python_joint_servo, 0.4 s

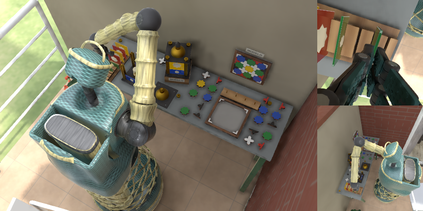R joints 134 -12 63 111 -52 -48 7, 433 288 103, 1 0 -100, -100 -1 -1, 3. Torso joints 617. Base. Camera -401 -694 1678, 40 29 -87, 49 -87 -6
arm.servo_j([2.330, -0.204, 1.093, 1.944, -0.908, -0.831, 0.114])
arm.gripper.move(0.003)
torso.move(0.617)
base.move(0.000, 0.000, 0.000)

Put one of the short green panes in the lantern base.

arm.servo_j([2.327, -0.084, 1.166, 1.956, -0.904, -0.960, -0.117])
arm.gripper.move(0.000)
